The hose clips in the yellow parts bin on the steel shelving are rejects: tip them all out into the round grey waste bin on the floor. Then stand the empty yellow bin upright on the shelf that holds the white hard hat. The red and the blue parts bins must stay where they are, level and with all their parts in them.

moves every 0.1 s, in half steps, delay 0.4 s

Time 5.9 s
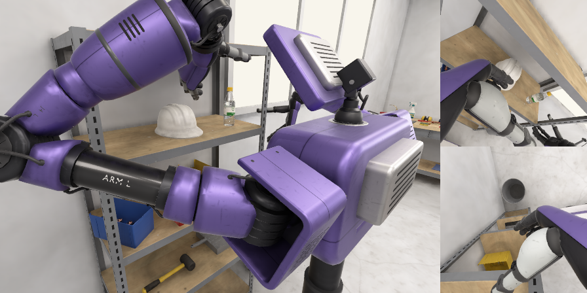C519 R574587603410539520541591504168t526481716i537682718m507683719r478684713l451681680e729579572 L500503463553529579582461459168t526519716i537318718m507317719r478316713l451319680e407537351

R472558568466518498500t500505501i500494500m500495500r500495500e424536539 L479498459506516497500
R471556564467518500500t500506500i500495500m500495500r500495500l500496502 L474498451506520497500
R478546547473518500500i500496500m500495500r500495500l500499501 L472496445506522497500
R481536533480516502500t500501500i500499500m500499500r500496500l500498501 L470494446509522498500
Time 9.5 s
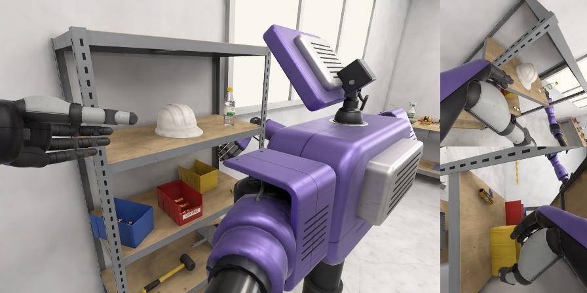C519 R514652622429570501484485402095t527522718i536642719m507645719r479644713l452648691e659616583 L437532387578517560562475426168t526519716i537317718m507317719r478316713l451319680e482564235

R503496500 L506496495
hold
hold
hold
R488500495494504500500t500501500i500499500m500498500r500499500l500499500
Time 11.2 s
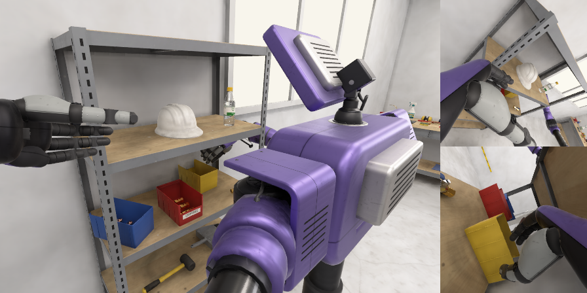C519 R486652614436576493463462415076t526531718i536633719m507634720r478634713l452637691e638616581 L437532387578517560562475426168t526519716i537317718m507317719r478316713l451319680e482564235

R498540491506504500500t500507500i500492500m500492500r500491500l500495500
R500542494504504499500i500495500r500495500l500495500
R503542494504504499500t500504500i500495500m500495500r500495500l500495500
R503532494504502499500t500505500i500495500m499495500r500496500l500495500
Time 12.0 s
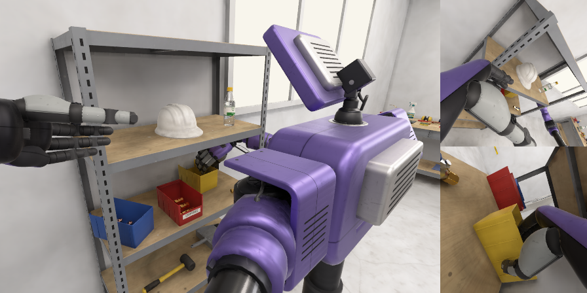C519 R480669608442581507453472416048t526544718i536618719m507618719r478619713l452623691e640622579 L437532387578517560562475426168t526519716i537317718m507317719r478316713l451319680e482564235

Rt500504500i500497500m500496500r500496500l500496500
Ri500497501m500496501r500495500l500495500
Rt500504500i500496500m500495500r500495500l500495500
R503498497t499504500i500495500m500495500r500495500l500495500
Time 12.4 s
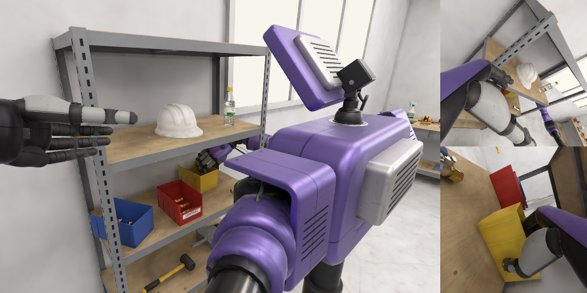C519 R479671608441581507453473416038t527550717i536614719m507615719r478616713l452619691e640623578 L437532387578517560562475426168t526519716i537317718m507317719r478316713l451319680e482564235

Rt499504500i500494500m500494500r500495500l500495500
Rt500504500m500495500r500495500l500495500
Rt500504500i500495500m500494500r500495500l500495500
Rt500504500i500494500m500494500r500495500l500495500
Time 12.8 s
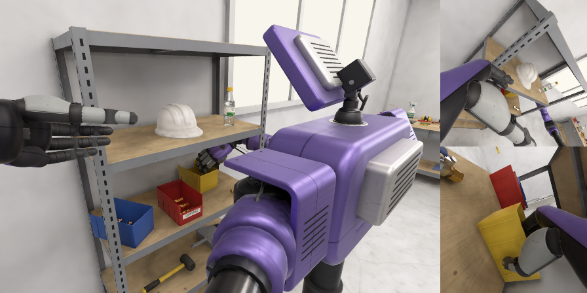C519 R479671608441581507453473416029t527554718i536609719m507609719r478609713l452613691e640623578 L437532387578517560562475426168t526519716i537317718m507317719r478316713l451319680e482564235

Rt500504500i500494500m500494500r500495500l500495500
Rt500504500i500494500m500494500r500495500l500495500
Rt500505500i500494500m500494500r500495500l500495500
Rt500499500i500494500m500494500r500495500l501494500
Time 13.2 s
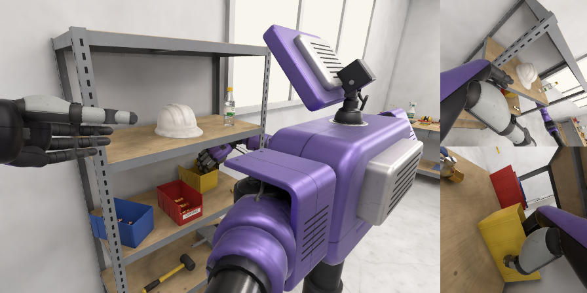C519 R480671608441581507453473416018t526558718i536603720m507602720r478604713l451607691e640623578 L437532387578517560562475426168t526519716i537317718m507317719r478316713l451319680e482564235

Rt500502499i500498499m500499499r500492500l501492500
Rt501511496i500495497m500499498
Rt502522493i500493496m500497497
Rt502523493i499490496m501495498
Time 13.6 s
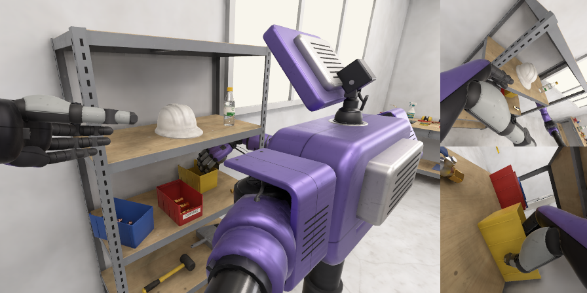C519 R480671608441581507453473416006t526562718i536596720m507594720r478597713l451601691e640623578 L437532387578517560562475426168t526519716i537317718m507317719r478316713l451319680e482564235

R501494499i499489496l500498499
R500488497i499488496r501496498
R501480499i499487495m500496498
R501468499t501520493m500496498
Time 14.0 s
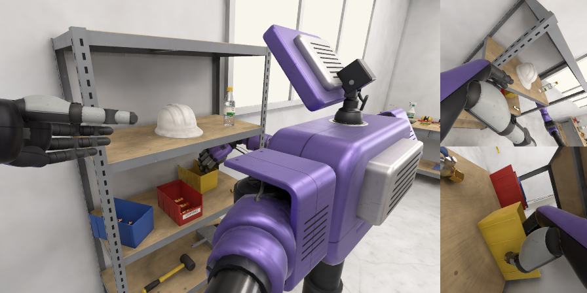C519 R480671608442581507453473416000t527567716i537593718m507592718r478591713l452594691e640623578 L437532387578517560562475426168t526519716i537317718m507317719r478316713l451319680e482564235

R504462499
R503464497
R503474497
R503484497
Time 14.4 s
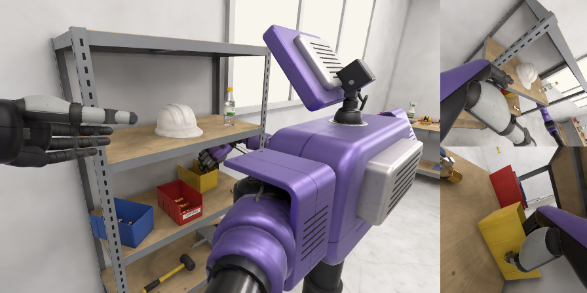C519 R479669608442581508453474416000t527567716i536593718m507591718r478590712l452593691e640622579 L437532387578517560562475426168t526519716i537317718m507317719r478316713l451319680e482564235

hold
hold
hold
hold
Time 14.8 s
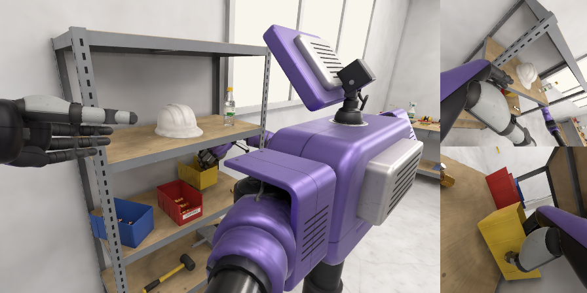C519 R480663608442581508452474416000t527568716i536593718m507591718r478590712l452593691e640620580 L437532387578517560562475426168t526519716i537317718m507317719r478316713l451319680e482564235

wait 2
R500494497
hold
R503494497
hold
R507494499497502503500
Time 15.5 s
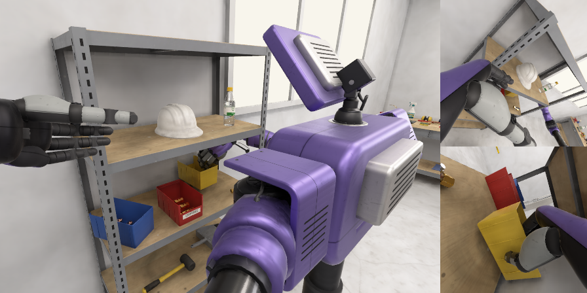C519 R480663608442581508453474416000t527567716i536593718m507591718r478589712l452593691e640619580 L437532387578517560562475426168t526519716i537317718m507317719r478316713l451319680e482564235

R524488503496504504500m500496498r500498499l501499500
R548482508497504506500
R579472512495506507500e551518500
R600468515492510510500
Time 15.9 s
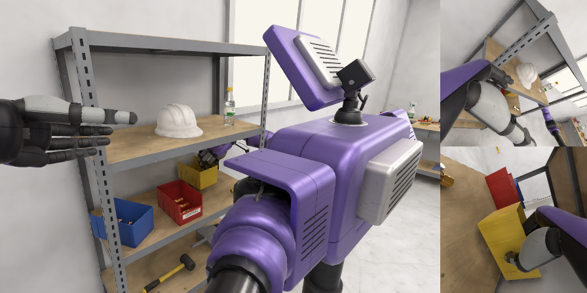C519 R479663608442581508453474416000t527567716i536593718m507591718r478589712l452593691e640619580 L437532387578517560562475426168t526519716i537317718m507317719r478316713l451319680e482564235

R608464515492510510500 L504498496
R607466514493508507500
R605468515493508504500
R605476521494508503500
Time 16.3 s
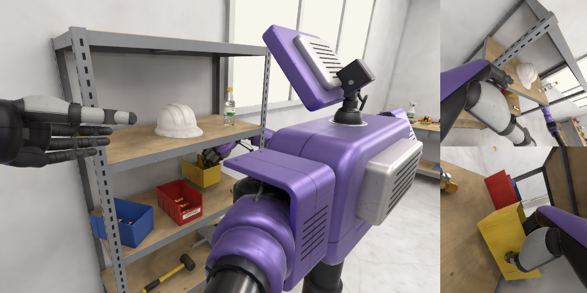C519 R488660609441580509450472418000t527568716i536593718m507591718r478590712l452594691e652621581 L437532387578517560562475426168t526519716i537317718m507317719r478316713l451319680e482564235

R605484529496510501500
R606492537496510498500
R601502543494512497500t501519494i500488496l501498499
R595510549496512498500
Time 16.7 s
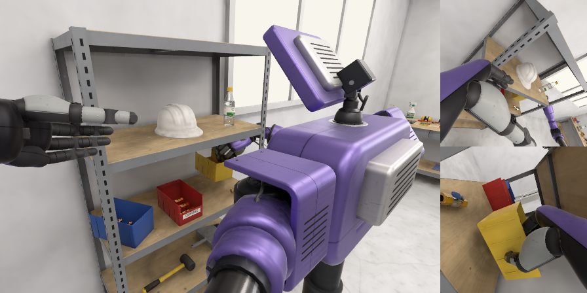C519 R511653613438577513444468424000t527568716i536593718m507591718r478590712l452594691e679622580 L437532387578517560562475426168t526519716i537317718m507317719r478316713l451319680e482564236

R592520554496514498500
R591524556497516497500
R591528556497516497500
R589530554500516497500
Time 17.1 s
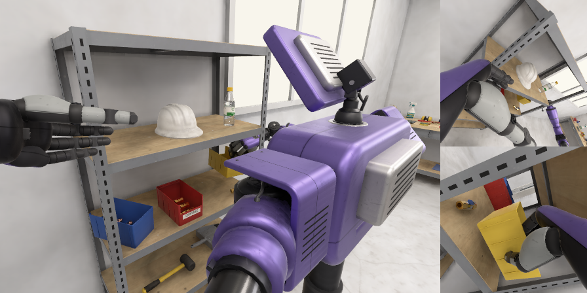C519 R533651621439577519437467430000t527567716i536593719m507591718r478590712l453594691e700618576 L437532387578517560562475426168t526519716i537317718m507317719r478316713l451319680e482564236

R589532551500516497500
R590534548499518496500
R588540544500518494500
R583544538503516494500
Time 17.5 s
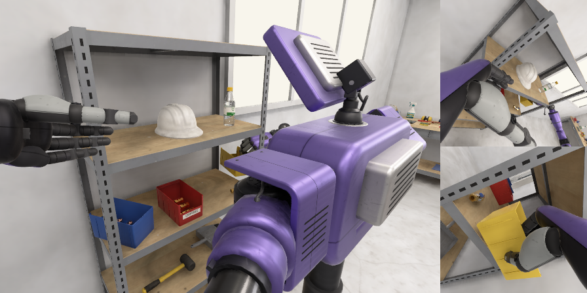C519 R552657633443578525429467438000t527567717i537592719m507591718r478590712l453593691e715614572 L437532387578517560562475426168t526519716i537317718m507317719r478316713l451319680e482564236

R567538529503512494500t500520493l500499500
R547530519502508496500
R524516508500504497500
hold
